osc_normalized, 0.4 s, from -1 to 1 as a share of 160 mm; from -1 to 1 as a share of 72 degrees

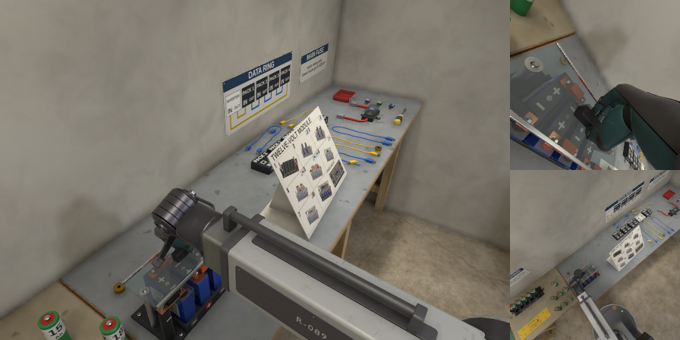R 638 -102 160, -14 -40 -90, 99 -6 -13, 15, tips 14 33 121, 23 63 122, 6 63 122, -8 28 64, -17 31 56. Base. Camera 177 283 762, 46 -70 -55, -83 -55 0

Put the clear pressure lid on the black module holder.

[0.001, 0.001, -0.046, 0.000, 0.000, 0.000, 0.99, 0.000, 0.000, 0.000, 0.000, 0.000, 0.000, 0.000, 0.000, 0.000, 0.000, 0.000, 0.000, 0.000, 0.000, 0.000, 0.000, 0.000, 0.000]
